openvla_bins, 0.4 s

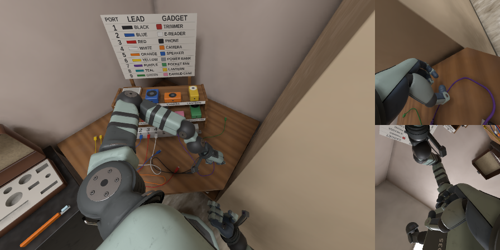R 109 247 385, 7 -72 -69, -88 -37 30, 14, tips 15 21 91, 14 58 92, 6 36 62, -9 34 55. L 130 188 639, 2 55 84, -100 -6 6, 11, tips 15 -23 91, 14 -57 91, 5 -36 62, -8 -34 56. Base. Head 40 49. Camera 1464, 0 -65 -76

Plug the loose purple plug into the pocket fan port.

128 128 128 128 128 128 44 128 128 128 128 128 128 128 128 128 128 128 128 114 66 181 138 108 104 37 128 128 128 128 128 128 128 128 128 128 128 128 128 128 128 128 128
